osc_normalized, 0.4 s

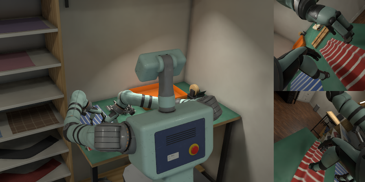R 503 44 77, 0 2 -100, 0 100 2, 52, tips 13 7 104, 18 72 105, 3 72 105. L 611 73 76, 0 -2 -100, 1 100 -2, 51, tips 13 -8 105, 18 -71 105, 4 -71 105. Base. Camera -784 619 1013, 78 -44 -44, -48 -87 2

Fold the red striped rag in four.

[-0.091, -0.029, 0.000, 0.000, 0.000, 0.000, -0.31, 0.000, 0.000, 0.000, 0.000, 0.000, 0.000, 0.000, 0.000, 0.000, -0.092, -0.052, -0.099, 0.007, 0.001, 0.001, -0.28, 0.000, 0.000, 0.000, 0.000, 0.000, 0.000, 0.000, 0.000, 0.000, 0.000, 0.000, 0.000]
